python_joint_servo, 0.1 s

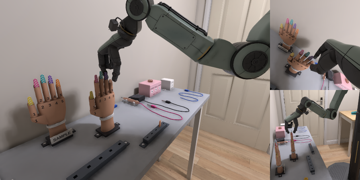R joints -68 29 94 -20 -87 26, 378 597 231, 5 3 -100, 80 60 6, 14, tips 19 33 148, 20 80 150, 8 52 87, -13 49 78. Torso joints 740. Base. Camera -157 622 349, 92 -21 -32, -23 -97 -2
arm.servo_j([-1.190, 0.512, 1.636, -0.344, -1.524, 0.447])
arm.gripper.move(0.014)
arm.move_thumb(0.019, 0.033, 0.148)
arm.move_index(0.020, 0.080, 0.150)
arm.move_middle(0.008, 0.052, 0.087)
arm.move_ring(-0.013, 0.049, 0.078)
torso.move(0.740)
base.move(0.000, 0.000, 0.000)

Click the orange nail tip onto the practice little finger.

arm.servo_j([-1.199, 0.485, 1.749, -0.350, -1.611, 0.423])
arm.gripper.move(0.006)
arm.move_thumb(0.020, 0.038, 0.148)
arm.move_index(0.021, 0.075, 0.150)
arm.move_middle(0.007, 0.052, 0.089)
arm.move_ring(-0.013, 0.048, 0.080)
